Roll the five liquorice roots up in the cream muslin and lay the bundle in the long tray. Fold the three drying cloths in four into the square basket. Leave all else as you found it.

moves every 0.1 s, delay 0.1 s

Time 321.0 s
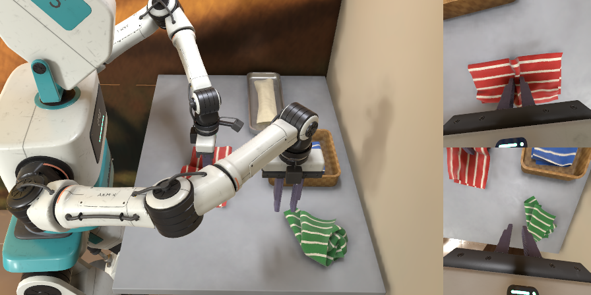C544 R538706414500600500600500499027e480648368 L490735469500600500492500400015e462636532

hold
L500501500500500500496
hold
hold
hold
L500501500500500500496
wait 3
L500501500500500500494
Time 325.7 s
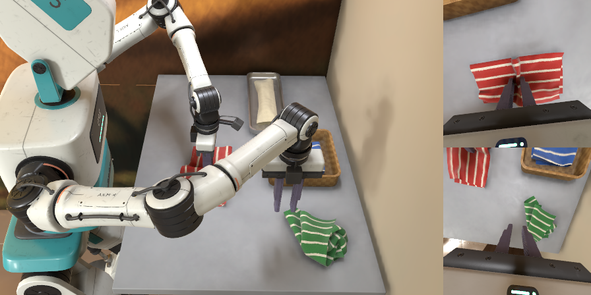C544 R538706414500600500600500499027e480648368 L490735471500600500492500400018e462636533

hold
L499501500500500500495
hold
hold
hold
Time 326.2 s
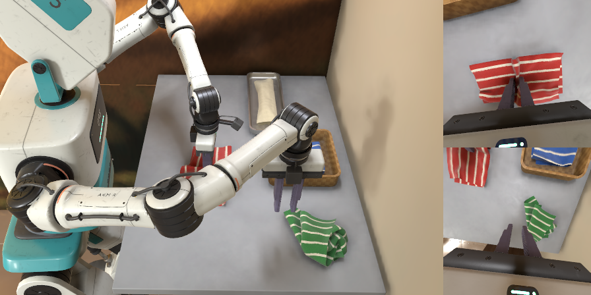C544 R538706414500600500600500499027e480648368 L490735471500600500492500400013e462636533

L500502500500500500496
hold
hold
hold
L500501501500500501497
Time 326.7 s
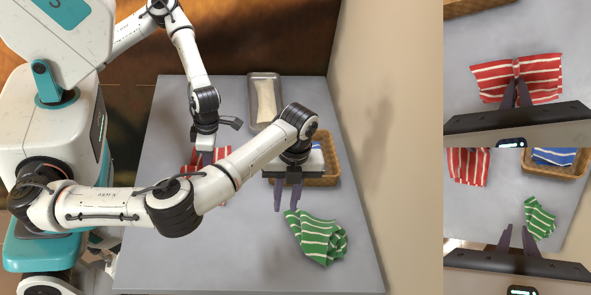C544 R538706414500600500600500499027e480648368 L490735471500600500492500400009e462636533

hold
L500501500500500500504
hold
L499501500500500500495
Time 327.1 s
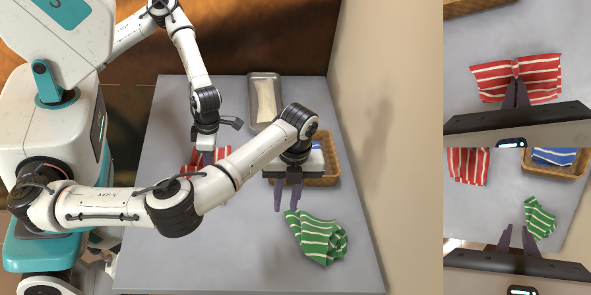C544 R538706414500600500600500499027e480648368 L490735471500600500492500400004e462636533

hold
hold
hold
hold
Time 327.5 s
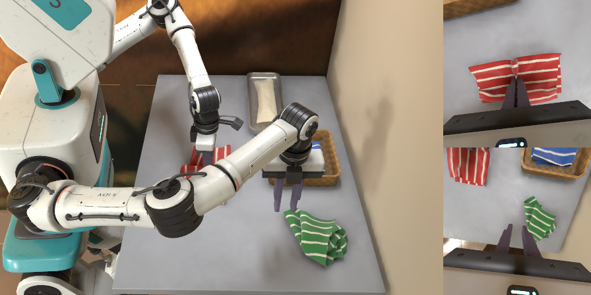C544 R538706414500600500600500499027e480648368 L490735471500600500492500400003e462636533

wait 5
L500500500
L500499501
L500498501
L501496500
L501494500
L500492500500501500500
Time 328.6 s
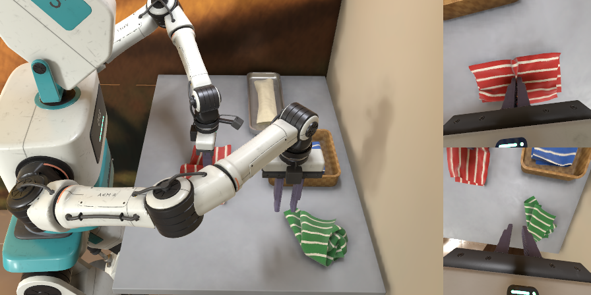C544 R538706414500600500600500499027e480648368 L490734471500600500492500400003e461636533

L500490500
L500489501
L501488501
L501488500
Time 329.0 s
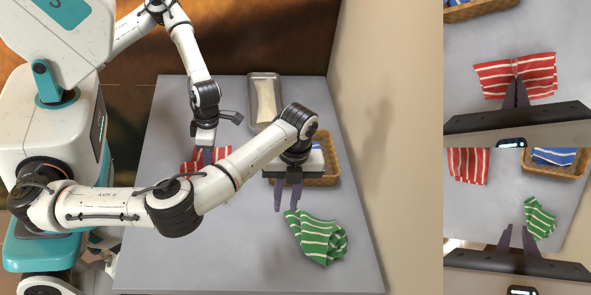C544 R538706414500600500600500499027e480648368 L490730471500600500491500400003e460634534

L500490500
L500492500501501500500
hold
L500499500500500500500
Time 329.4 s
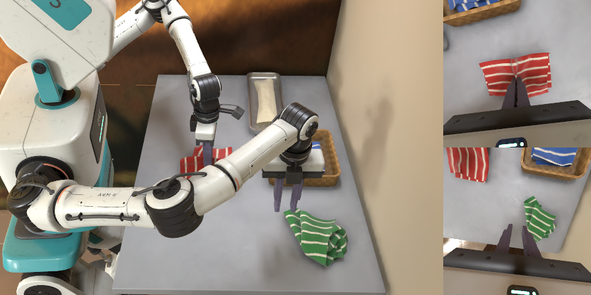C544 R538706414500600500600500499027e480648368 L490726471500600500490500400003e459633534

hold
hold
L500493500500501500500
L501486500500502499500
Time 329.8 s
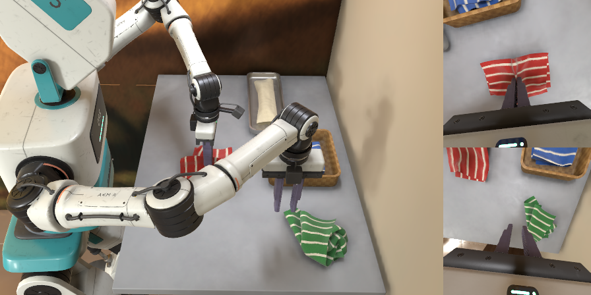C544 R538706414500600500600500499027e480648368 L490725471500600500491500400003e459632534

L501481500500502499500
L500479501500503499500
L501478501500503499500
L501477500500503499500
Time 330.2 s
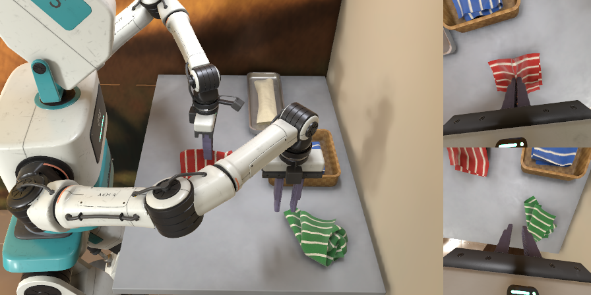C544 R538706414500600500600500499027e480648368 L491717471502600500486500401003e456629536

L501478500500503499500
L502479501500504498500
L502483501500504498500
L501487501501504499500
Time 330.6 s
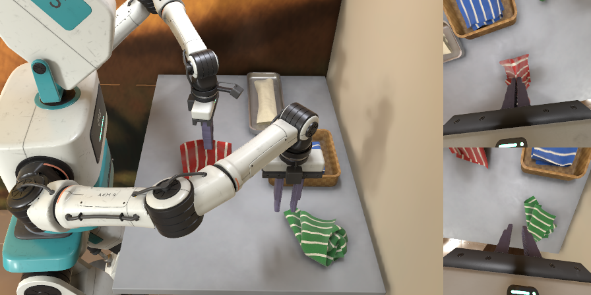C544 R538706414500600500600500499027e480648368 L491708472504600500482501402003e454627537

L502491501501505499500
L503493501500507498500
L505493502500508498500e497497502
L506494503501510498500
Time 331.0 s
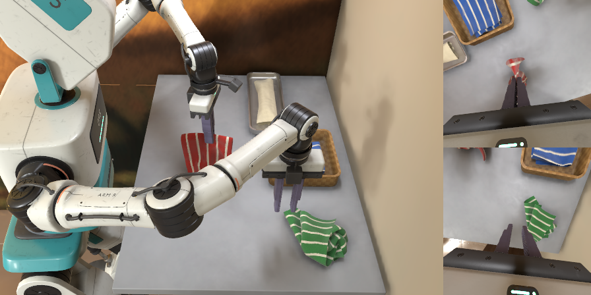C544 R538706413500600500600500499027e480648368 L492703472506600500474502403003e453625538

L507495502501511498500
L508495503501512498500
L509495504501514498500
L510495504501515498500
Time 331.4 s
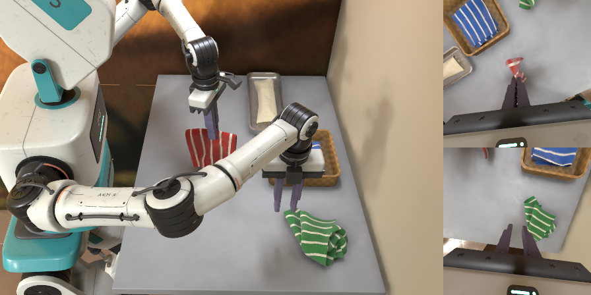C544 R538706414500600500600500499027e480648368 L495701473509600500459504409003e452625538

L511495504502515498500
L512495504502516498500
L512496504502517498500
L512497504502517498500
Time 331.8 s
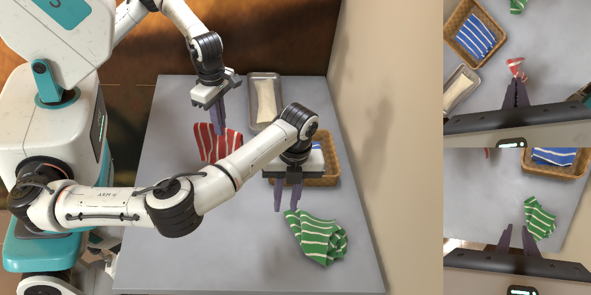C544 R538706414500600500600500499027e480648368 L500699475512599500439507421003e453627539

L512497504503517498500
L512496504503518498500
L513496504503518498500
L513497505503517498500
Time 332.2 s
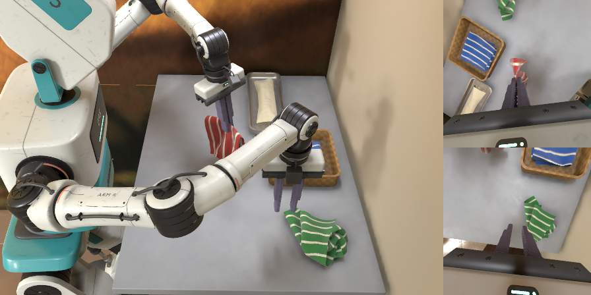C544 R538706414500600500600500499027e480648368 L505697477515599500420512441003e454629540

L512497504502517498500e501501500
L512497504502517498500
L512497504503516498500
L511498504503515499500
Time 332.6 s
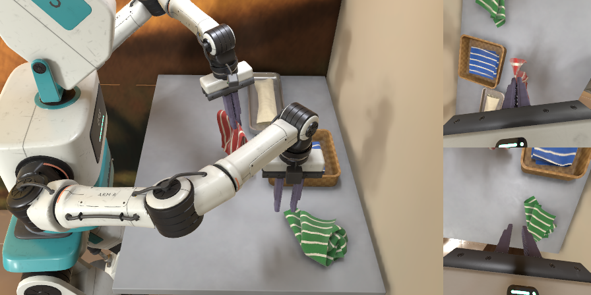C544 R538706414500600500600500499027e480648368 L511696479518598500408516464003e455630540

L510498503503514499500
L510498504503513499500
L509498503502512498500
L508498502502511499500
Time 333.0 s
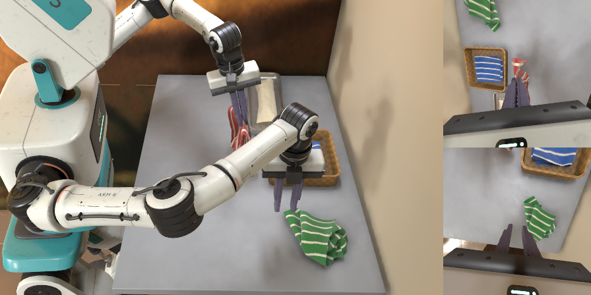C544 R538706414500600500600500499027e480648368 L516695480519598500403519485003e457632539

L506498503502509499500
L505499502502507499500
L503499501501504499500
hold
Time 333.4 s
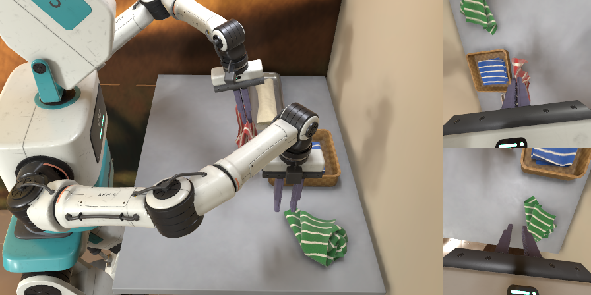C544 R538706414500600500600500499027e480648368 L519694481521598500402521500003e457633540

hold
hold
hold
hold
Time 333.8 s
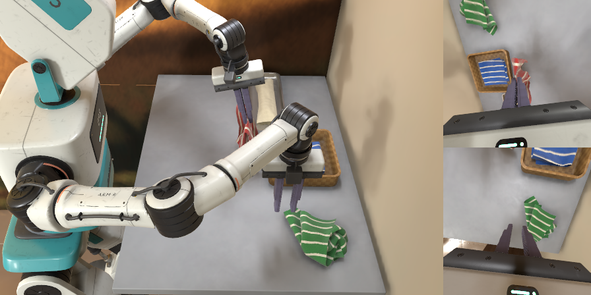C544 R538706414500600500600500499027e480648368 L519694481521598500402521501003e457633540

hold
hold
hold
hold
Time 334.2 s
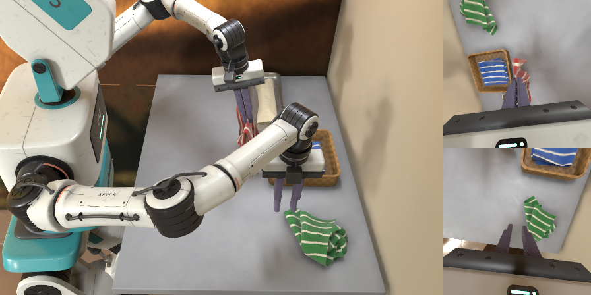C544 R538706414500600500600500499027e480648368 L519694481521598500402521501003e457633540

hold
hold
hold
hold
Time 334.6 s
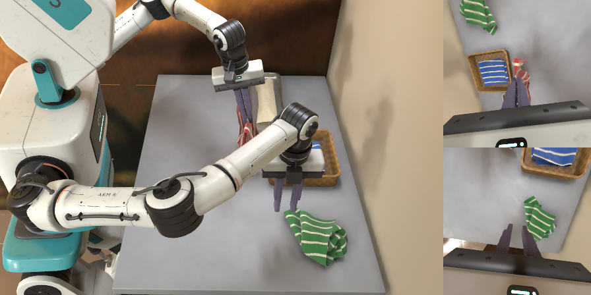C544 R538706414500600500600500499027e480648368 L519694481521598500402521501003e457633540

L504502500
L508504500500501499500
L511505500500501498500
L511504500500500497500
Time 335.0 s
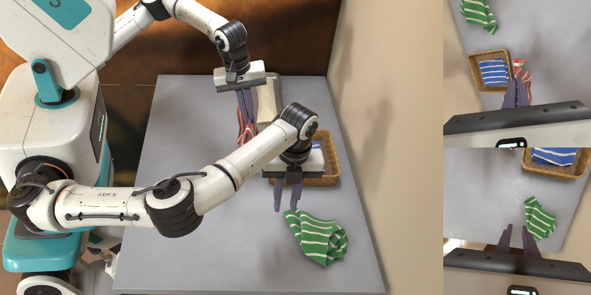C544 R538706414500600500600500499027e480648368 L521695481522598500402522501003e458634539

L511505500500500497500
L511506500500500497500
L510508500500500497500
L508508500
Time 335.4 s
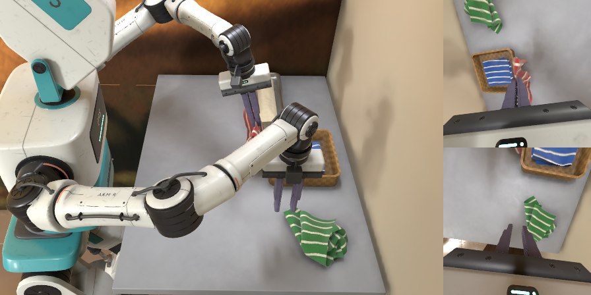C544 R538706414500600500600500499027e480648368 L525697481526597500403526501003e459635538

L507510500500500498500
L507511500
L507513500500500498500
L507513500
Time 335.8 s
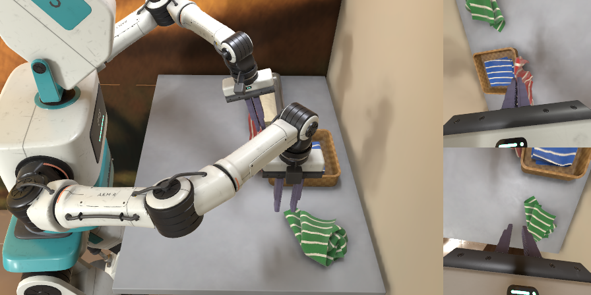C544 R538706414500600500600500499027e480648368 L529701481528596500404528501003e460637538

L507512500500500498500
L508512500
L510512500500500499500
L511511500500500498500
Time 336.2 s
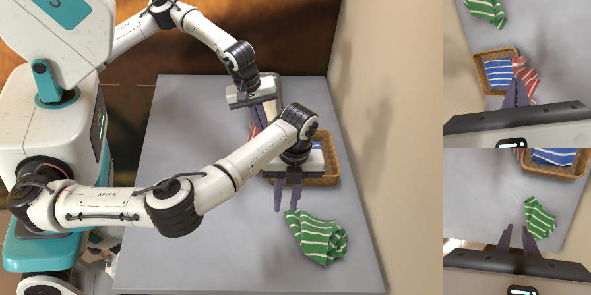C544 R538706414500600500600500499027e480648368 L533708481530595500405530501003e462641537

L511511500e503503496
L513511500500500498500
L514510500
L514510500
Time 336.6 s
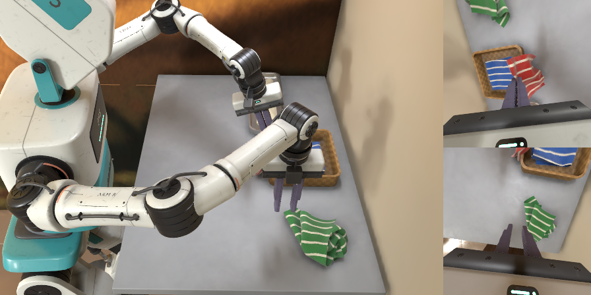C544 R538706414500600500600500499027e480647368 L538713481533595500405533501003e464643535

L514509500500501498500
L514508500
L513508500500500498500
L514507500
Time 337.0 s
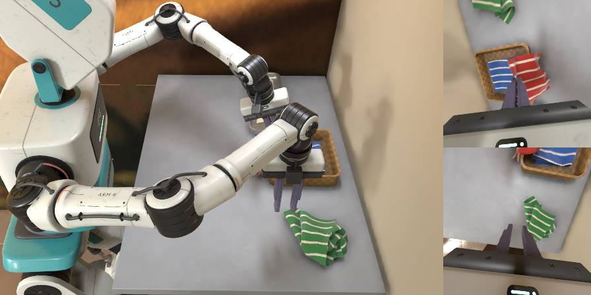C544 R538706414500600500600500499027e480648368 L543716481534594500406534501003e466646533

L514506500500500498500
L514506500500500498500
L514505500500500498500
L513505500500500498500
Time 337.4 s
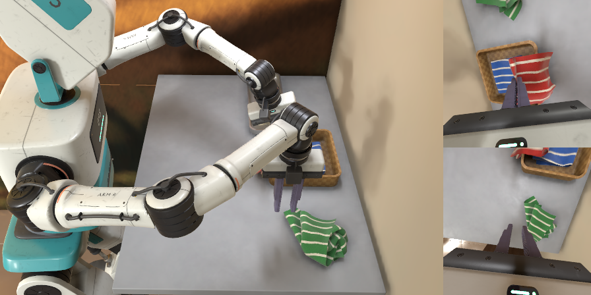C544 R538706414500600500600500499027e480648368 L549719481536593500407536501003e468649530

L513505500500500498500
L514505500500500498500
L514505500500500498500
L513505500500500498500
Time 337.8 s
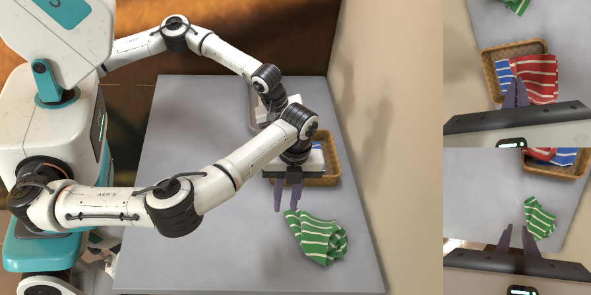C544 R538706414500600500600500499027e480648368 L555721481538592500408538501003e470652526

L513504500500500498500
L513505500500500498500
L513505499500500498500
L513504500
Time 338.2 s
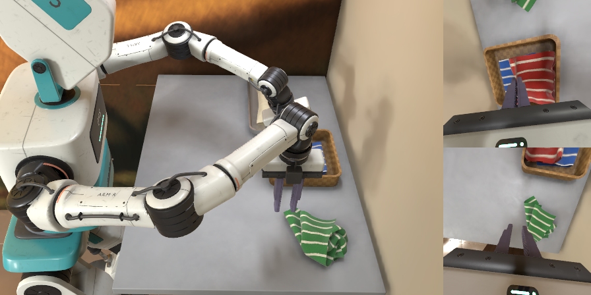C544 R538706414500600500600500499027e480648368 L561724481540592500408540501003e471655522

L511504500500500499500
L510503500500500498500
L510502500
L508502500
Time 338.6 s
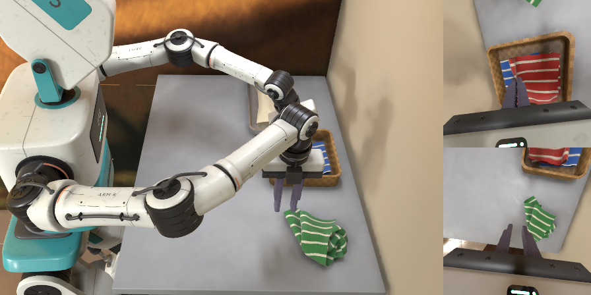C544 R538706414500600500600500499027e480648368 L566725481542591500409542501003e472658518

L504502500
L502500500
hold
L500500500
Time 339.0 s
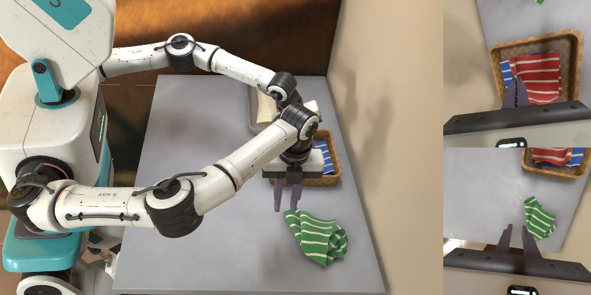C544 R538706414500600500600500499027e480648368 L568726481542591500409542501003e473660515

hold
hold
L501499500500500499513
L501498500
L501498500500500498500
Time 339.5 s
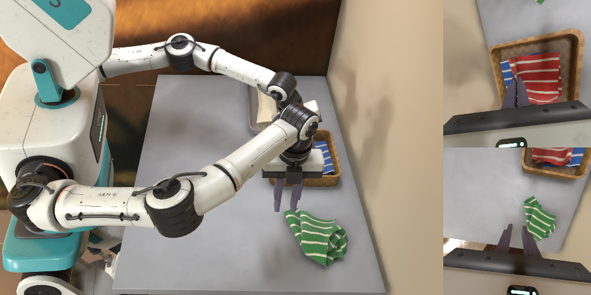C544 R538706414500600500600500499027e480648368 L568726481543590500410543501003e473660516

L501498500500500498500
L502499500500500498500
L504500500500500497500
L506501500500500497500
